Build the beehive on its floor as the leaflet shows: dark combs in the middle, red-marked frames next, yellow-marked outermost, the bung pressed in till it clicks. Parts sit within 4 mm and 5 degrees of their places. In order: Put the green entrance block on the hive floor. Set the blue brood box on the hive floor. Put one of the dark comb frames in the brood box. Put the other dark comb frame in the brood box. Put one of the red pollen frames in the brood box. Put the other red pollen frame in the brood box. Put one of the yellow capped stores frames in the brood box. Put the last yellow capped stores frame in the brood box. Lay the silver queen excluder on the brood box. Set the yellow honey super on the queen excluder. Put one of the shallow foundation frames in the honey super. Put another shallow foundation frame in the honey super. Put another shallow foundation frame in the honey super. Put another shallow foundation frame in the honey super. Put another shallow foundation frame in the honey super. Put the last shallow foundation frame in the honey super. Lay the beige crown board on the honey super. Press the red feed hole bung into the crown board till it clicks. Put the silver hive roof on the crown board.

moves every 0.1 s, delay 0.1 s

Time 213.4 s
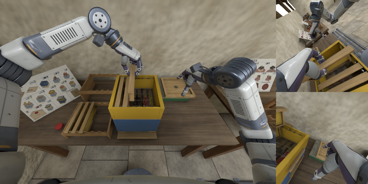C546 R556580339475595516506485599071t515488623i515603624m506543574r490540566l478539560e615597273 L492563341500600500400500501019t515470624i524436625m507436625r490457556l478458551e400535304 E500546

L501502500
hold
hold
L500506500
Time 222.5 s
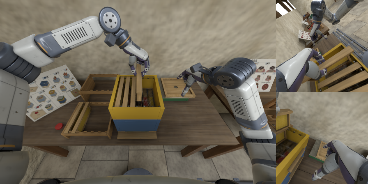C546 R556581339475595516506485599071t515488623i515603624m506543574r490540566l478539560e615597273 L500563341499600499400499500019t515471624i524437625m507437625r489457556l478458551e407534308 E500546

hold
hold
hold
hold
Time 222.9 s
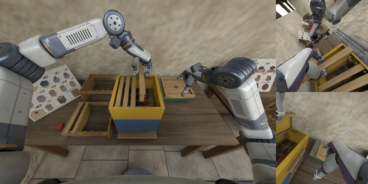C546 R556580339475595516506485599071t515488623i515603624m506543574r490540566l478539560e616597273 L504564342500600500400500501019t515471624i524437625m507437625r489457556l478458551e409534308 E500546

L500507499499500499500
L500513499
L500517500
L500518500
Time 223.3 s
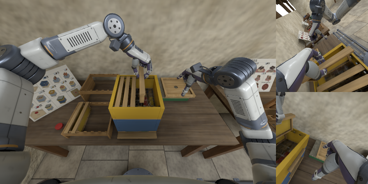C546 R556580339475595516506485599071t515488623i515603624m506543574r490540566l478539560e616597273 L504567341501600499400501501019t515471624i524437625m507437625r489457556l478458551e408536309 E500546

L499523500
L498526500
L497530500e494512499
L496531500e495511499
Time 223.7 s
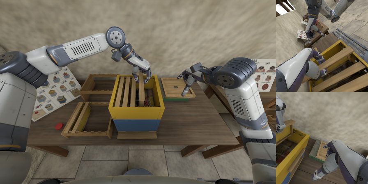C546 R556580339475595516506485599071t515488623i515603624m506543574r490540566l478539560e616597273 L504575341501600499400501501019t515471624i524437625m507437625r489457556l478458551e407541309 E500546

L497526500
L499519500
L500513500
L500512499
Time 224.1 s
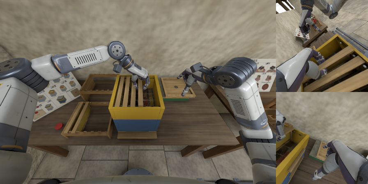C546 R556580339475595516506485599071t515488623i515603624m506543574r490540566l478539560e616596273 L503587341501600499400501501019t515471624i524437625m507437625r489457556l478458551e405545308 E500546

L500507500
Lt500484495m499508497
L500500500
hold
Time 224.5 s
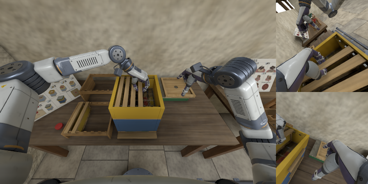C546 R556580339475595516506485599071t515488623i515603624m506543574r490540566l478539560e616596273 L503590341501600499400501501019t515470624i524437625m506437625r489457556l478458551e405547309 E500546

hold
Lt500492498i499504499m500504499
Lt501500500i500501500m501500500
Lt500502500i500498500m500498500
Lt500503500i500497500m500497500
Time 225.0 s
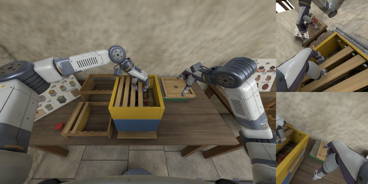C546 R556580339475595516506485599071t515488623i515603624m506543574r490540566l478539560e616597273 L503590341501600499400501501021t515471624i524436626m506435626r489457556l478458551e405547308 E500546

hold
hold
L499500500499500500500t500503501
hold
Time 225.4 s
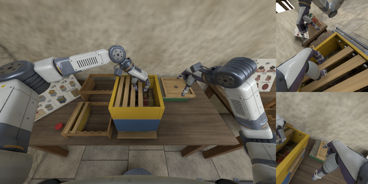C546 R556580339475595516506485599071t515488623i515603624m506543574r490540566l478539560e616597273 L503590341501600499400501501024t515472624i524433626m506433626r489457556l478458551e405547309 E500546

Lt500504500
L499500500t500505500
L499493500
L499482500t500506501
